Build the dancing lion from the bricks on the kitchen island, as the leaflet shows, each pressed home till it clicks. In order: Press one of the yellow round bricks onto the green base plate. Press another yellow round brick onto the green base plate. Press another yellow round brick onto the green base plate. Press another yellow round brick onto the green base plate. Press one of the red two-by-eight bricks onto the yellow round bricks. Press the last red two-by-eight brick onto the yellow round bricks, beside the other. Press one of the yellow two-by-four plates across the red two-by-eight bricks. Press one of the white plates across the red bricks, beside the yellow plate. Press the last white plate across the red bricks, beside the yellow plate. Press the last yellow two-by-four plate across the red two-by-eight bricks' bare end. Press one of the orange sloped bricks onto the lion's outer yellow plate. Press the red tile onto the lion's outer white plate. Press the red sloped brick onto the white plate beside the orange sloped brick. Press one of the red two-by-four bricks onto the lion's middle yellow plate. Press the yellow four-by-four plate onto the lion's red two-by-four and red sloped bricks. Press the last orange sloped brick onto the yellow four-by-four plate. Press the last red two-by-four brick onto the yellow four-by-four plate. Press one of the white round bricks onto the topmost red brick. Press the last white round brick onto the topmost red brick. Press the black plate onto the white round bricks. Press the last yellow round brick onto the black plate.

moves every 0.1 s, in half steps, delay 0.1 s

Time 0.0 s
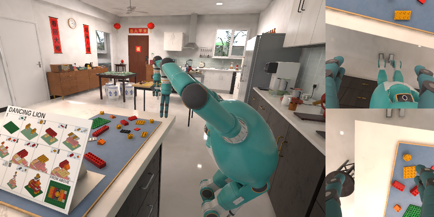C518 R491571573499600499488499401126t500425646i512574647m488574647e539537521 L507570467500600500513500599126t500575645i512426647m488426647e531534399

hold
R500494500e496502498 L500494500e493504501
R503478500e490504498 L503480500e483506502
R503462500500500503500e487496501 L503464500500500503500e480498504
R502450499e493484504 L503452500e484486506
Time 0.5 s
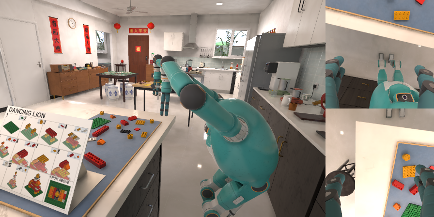C518 R491567573499600500488499401126t500425646i512574647m488574647e538537521 L508567467499600500513500599126t500575645i512426647m488426647e529534399

R503440497e495474510 L504442499e488478510
R504440499501500502500e499468511 L503442500500500500500e494472511
R503450500e504466510 L503450500e501468507
R500458500e506466510 L503460500500500503500e507468505
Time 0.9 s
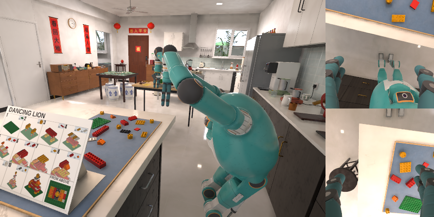C518 R492554573497600500488500401126t500425646i512574647m488574647e537532522 L508554467498600501513500599126t500575645i512426647m488426647e527530401

R500462500e509464511 L502464499e507470505
R501460502e513460512 L500460500e508468506
R500462500e517460514 L498460501e512468508
R498474501e517466520 L497472500500500497500e514474509
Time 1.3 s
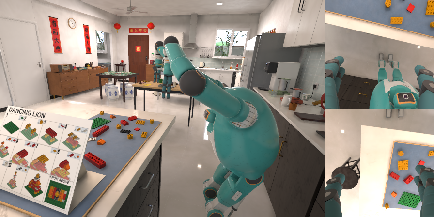C518 R492545573497600500488500401126t500425646i512574647m488574647e539523525 L509545467497600501513500599126t500575645i512426647m488426647e528522402

R493486501499500498500e520470523 L494484500499500496500e518478508
R489506502499500496500e510488521 L490502501499500496500e507494508
R491516502 L491512502
hold
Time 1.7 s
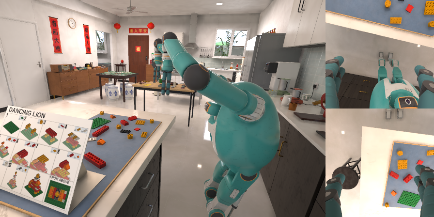C518 R491544573500600499488499401126t500425646i512574647m488574647e543517529 L508543467500600500513500599126t500575645i512426647m488426647e531518404

L500492500
R504488499
hold
L500498500
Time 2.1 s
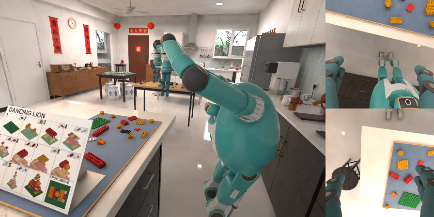C518 R491544573499600499488499401126t500425646i512574647m488574647e542518529 L507543467499600500513500599126t500575645i512426647m488426647e530519404

hold
hold
hold
hold
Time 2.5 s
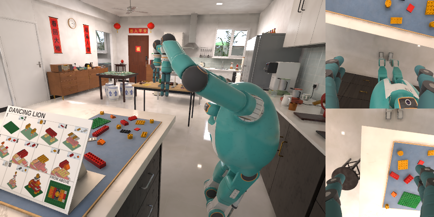C518 R491544573499600499488499401126t500425646i512574647m488574647e542518529 L507543467499600500513500599126t500575645i512426647m488426647e530519404

hold
hold
R501500504502500499500
R505502512503502497500
R510506521506504495500
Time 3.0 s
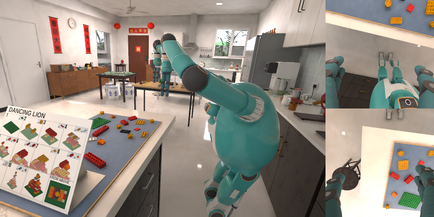C518 R491544574500600500488500401126t500425646i512574647m488574647e542518530 L507543467499600500513500599126t500575645i512426647m488426647e530519404

R512508529509504495500
R515510535510504494500e491520508
R520512541513506491500e488524510
R522514547515508490500e486526512
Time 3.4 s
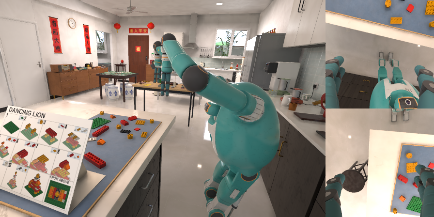C518 R494546581505600507485508401126t500425646i512574647m488574647e541521531 L507543467499600500513500599126t500575645i512426647m488426647e531519404

R526514551517508486500e485530513
R533512556520508483500e483532514
R540508558522510483500e485536513
R544504560524510482500e486540517
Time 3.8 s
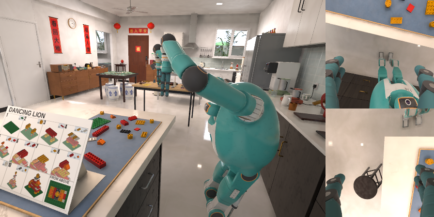C518 R501549593517597520480523405126t500425646i512574647m488574647e537527534 L507543467499600500512500599126t500575645i512426647m488426647e530519404

R548504559524510476500e486544520
R550502557526512475500e484550522
R551496553527512474500e486554520
R558488548529512469500e490558522
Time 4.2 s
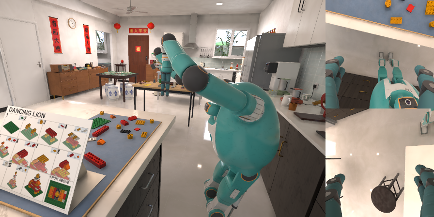C518 R512550606535587535479544413126t500425646i512574647m488574647e534537538 L507543467499600500513500599126t500575645i512426647m488426647e531519404

R561482540529512467500e491562523
R559478531531514465500e494566524
R555476521531514463500e495572525
R552470511533514461500e500574524
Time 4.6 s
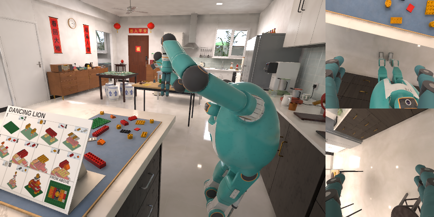C518 R526545615558566548485567427126t500425646i512574647m488574647e532550543 L507543467499600500513500599126t500575645i512426647m488426647e531519404

R548468498531514460500e504578526
R542466482531514457500e509580526
R535468467531516457500e514582525
R523470456534514460500e517580525
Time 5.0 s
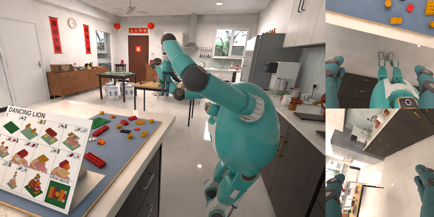C518 R537537613579531553503584446126t500425646i512574647m488574647e533567548 L507543467499600500513500599126t500575645i512426647m488426647e531519404

R508470448538510462500e521574527
R490460448545502472500e518556527
R468448454552490484500e511530528
R446436459559476491500e504508526
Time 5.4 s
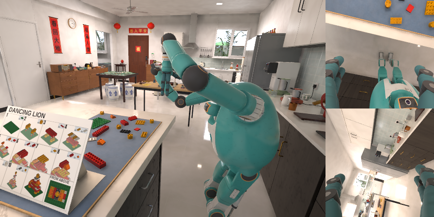C518 R537528603584495554522594474126t500425646i512574647m488574647e537582553 L507543467499600500513500599126t500575645i512426647m488426647e531519404

R430424462564464497500e500488527
R421424457565458499500e498482528
R416432451565456496500e497484527
R413440446564456495500e497484527
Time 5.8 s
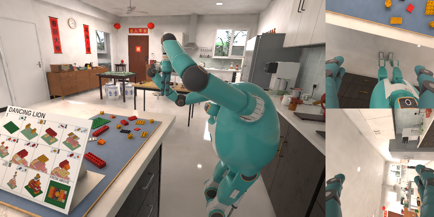C518 R520511594567464565525593526126t500425646i512574647m488574647e537581559 L507543467499600500513500599126t500575645i512426647m488426647e531519404

R411450440562456492500e498482528
R412462436559458489500e499484530
R427474428563468487500e503488534
R454490413573486490500e509496547
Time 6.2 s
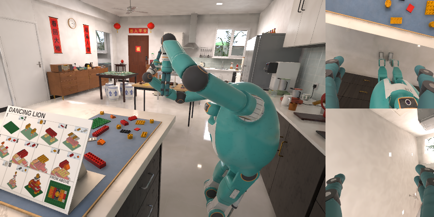C518 R500500580544431558515569571126t500425646i512574647m488574647e537577565 L507543467499600500513500599126t500575645i512426647m488426647e531519404

R487508390590506494500e518500566
R510534377598518500500
R523550380599524504500
R522564388595526505500e532496573
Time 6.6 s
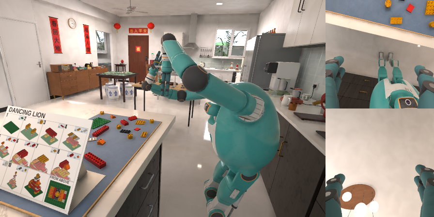C518 R498503555540409500521510597126t500425646i512574647m488574647e540577578 L507543467499600500513500599126t500575645i512426647m488426647e531519404

R517578401589526505500e532494568
R508592414588526503500e532488565
R498606430585528503500e534482563
R495618449581528504500e535480559
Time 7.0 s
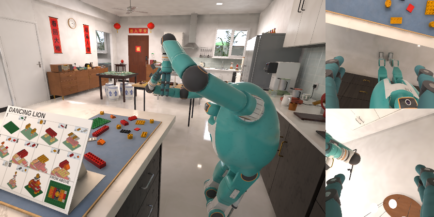C518 R499521533535430437538449577126t500425646i512574647m488574647e547576592 L507543467499600500513500599126t500575645i512426647m488426647e531519404

R494624468579528506500e537476555
R498616489576524508500e537468552
R508602506573516508500e535458549
R516586521572510509500e532450546
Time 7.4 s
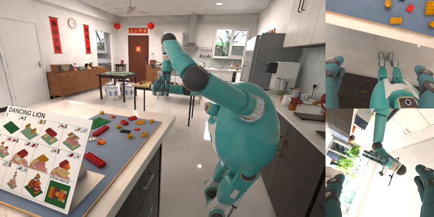C518 R498548526521478405550419529126t500425646i512574647m488574647e555571604 L507543467499600500513500599126t500575645i512426647m488426647e531519404

R524564534570506511500e533440541
R531548545569504512500e533434535
R533538553568502515500e535430531
R534540563567498519500
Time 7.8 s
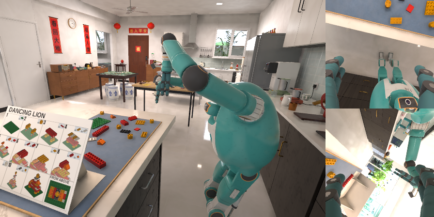C518 R504563534516530406557420483126t500425646i512574647m488574647e563559613 L507543467499600500513500599126t500575645i512426647m488426647e531519404

R532538570565494523500
R533538577563490527500e541436520
R532536583559484528500e544438517
R533532587555478527500e542446514
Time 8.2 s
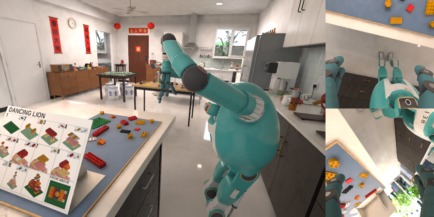C518 R511573550510573432571447453126t500425646i512574647m488574647e571545619 L507543467499600500513500599126t500575645i512426647m488426647e531519404

R533530587549476523500e544456515
R532522586545476519500e542462511
R530514580543478516500e539466508
R529510573537480513500e540476510
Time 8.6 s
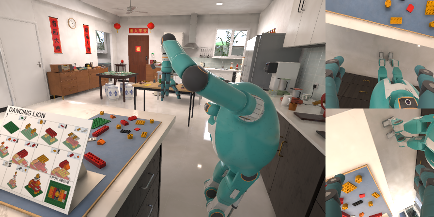C518 R518579570505593464585478453126t500425646i512574647m488574647e581535622 L507543467499600500513500599126t500575645i512426647m488426647e531519404

R528508566532482509500e536480508
R524504558528484508500e532484507
R522504550525486505500e529488506
R520500544521488503500e524486503
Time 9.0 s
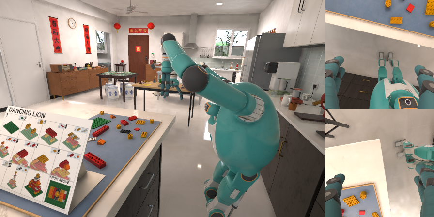C518 R524581584501599488592494461126t500425646i512574647m488574647e590530624 L507543467499600500512500599126t500575645i512426647m488426647e530519404

R516500534515492503500
R512502524511494501500
R507502518508496501500
R504500510
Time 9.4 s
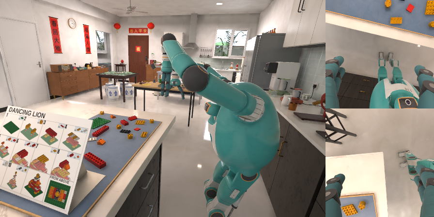C518 R528581591500600499594500467126t500425646i512574647m488574647e594528624 L507543467499600500513500599126t500575645i512426647m488426647e531519404

hold
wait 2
Rt500498499i500502499m500502499
R500500500t500491495i500509496m500509496
Rt500482488i500519489m500519489
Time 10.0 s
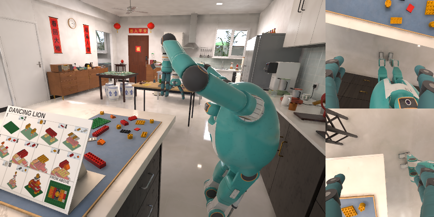C518 R528581592500600500594500467126t500425645i512574647m488574647e595528625 L507543467499600500513500599126t500575645i512426647m488426647e531519404

Rt500477483i500524484m500524484
Rt500481484i500521485m500521485
Rt500489490
hold
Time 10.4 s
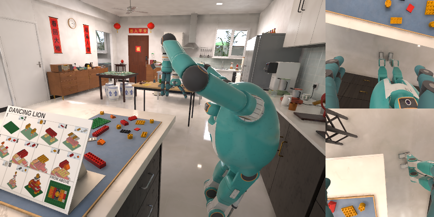C518 R528581592500600500594500467126t500403630i512596633m488596633e595528625 L507543467499600500513500599126t500575645i512426647m488426647e531519404

hold
hold
R499498498502494499500
R497496497502490499500
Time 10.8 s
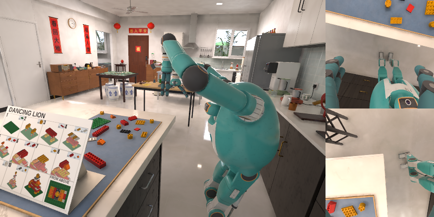C518 R528581592500600500595500467126t500398626i512602629m488602629e595528625 L507543467499600500513500599126t500575645i512426647m488426647e531519404

R493492495500484500500
R492490494500476500500
R491486492503470500500
R488484492503466500500
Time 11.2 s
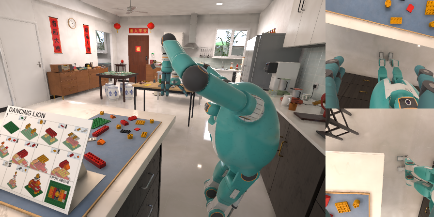C518 R527579591500600501598500482126t500398626i512602629m488602629e593528624 L507543467499600500513500599126t500575645i512426647m488426647e531519404

R488484492500464500500
R489486491500462500500
R489484491503462500500
R486484491503462500500e485490492
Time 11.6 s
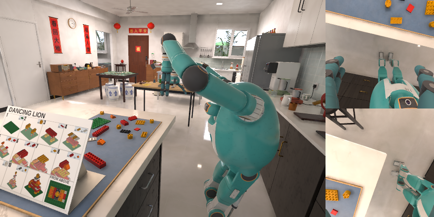C518 R524576589499600502600501510126t500398626i512602629m488602629e590528623 L507543467499600500513500599126t500575645i512426647m488426647e531519404

R486484491503464500500
R489484491503464500500
R489484491502462499500
R488484492500462500500
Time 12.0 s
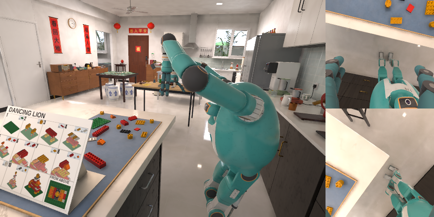C518 R522572587498600503593500538126t500398626i512602629m488602629e587526621 L507543467499600500513500599126t500575645i512426647m488426647e530519404

R488484492501464502500
R488484492503464500500
R488484489502464499500
R488484489500466500500
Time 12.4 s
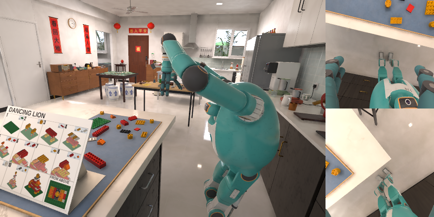C518 R519569585497600504578500562126t500398626i512602629m488602629e584526620 L507543467499600500513500599126t500575645i512426647m488426647e531519404

R489486491501466502500
R488486492501464502500
R488484492500462503500
R488484492500462503500
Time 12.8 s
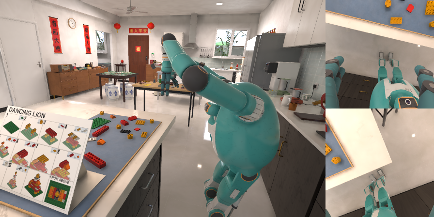C518 R516565583495600503559500581126t500398626i512602629m488602629e581526619 L507543467499600500513500599126t500575645i512426647m488426647e530519404

R489484491500464500500
R489484491500464500500e491492492
R488484492501462502500e493490492
R488484492501462502500
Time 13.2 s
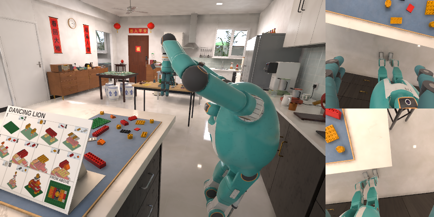C518 R514562581493600502534501594126t500398626i512602629m488602629e579525618 L507543467499600500513500599126t500575645i512426647m488426647e530519404

R489484491501462502500
R489486491501464502500
R488484492498464501500
R486484491498464501500
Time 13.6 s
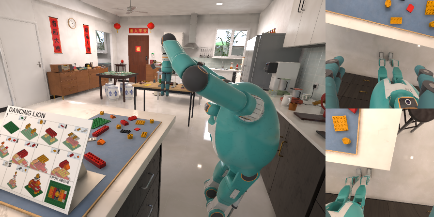C518 R511558579491600501506500600126t500398626i512602629m488602629e577524616 L507543467499600500513500599126t500575645i512426647m488426647e531519404

R486486491501464502500
R488484492501464502500
R489484491498464501500
R489484491498464501500
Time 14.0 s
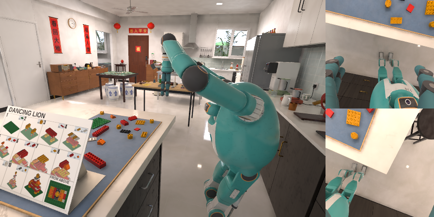C518 R508555577490599498478500598126t500398626i512602629m488602629e574524614 L507543467499600500513500599126t500575645i512426647m488426647e531519404

R488484492500464500500
R488484492500464500500
R488486492498464501500
R488484492498462501500
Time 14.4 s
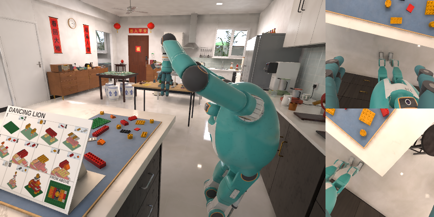C518 R506551575490599494452500588126t500398626i512602629m488602629e571524612 L507543467499600500513500599126t500575645i512426647m488426647e531519404

R488484492498462501500
R486484491498462501500
R488486492498462501500e491488487
R489486491498464501500e495478485
